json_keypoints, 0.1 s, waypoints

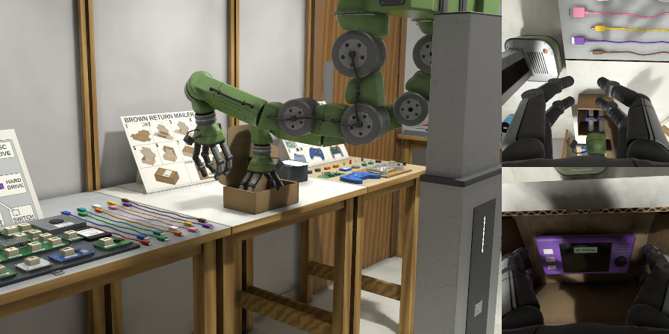R 559 13 23, 1 0 -100, 1 100 0, 126, tips 18 -88 138, 18 88 137, -18 88 137, -18 -88 137. L 516 270 155, 0 -21 -98, 100 0 0, 34, tips 18 25 146, 18 -25 147, -18 -25 147, -18 25 146. Base. Camera -755 1527 500, 66 -73 -18, -74 -67 0
{"right": {"points": [558.2, 12.1, 142.6, 558.0, -60.4, 22.3, 559.9, 85.7, 22.9], "thumb": [17.9, -88.3, 137.7], "index": [18.4, 87.8, 137.3], "middle": [-18.4, 87.7, 137.5], "ring": [-18.4, -87.5, 137.4]}, "left": {"points": [516.1, 294.7, 272.2, 543.0, 269.5, 154.9, 489.0, 269.6, 154.9], "thumb": [18.2, 24.9, 146.4], "index": [18.4, -25.1, 147.0], "middle": [-18.4, -25.2, 147.0], "ring": [-18.4, 24.8, 146.3]}, "base": [0.0, 0.0, 0.000]}

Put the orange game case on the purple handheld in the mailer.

{"right": {"points": [559.0, 11.8, 199.9, 557.8, -60.9, 79.7, 559.5, 85.2, 80.2], "thumb": [17.9, -88.4, 137.5], "index": [18.4, 87.5, 137.5], "middle": [-18.4, 87.4, 137.6], "ring": [-18.4, -88.9, 136.9]}, "left": {"points": [515.8, 294.4, 272.3, 542.9, 269.8, 154.9, 489.1, 269.8, 154.8], "index": [18.4, -25.2, 146.9], "middle": [-18.4, -26.8, 147.7], "ring": [-18.4, 23.7, 146.3]}, "base": [0.3, 0.4, 0.000]}
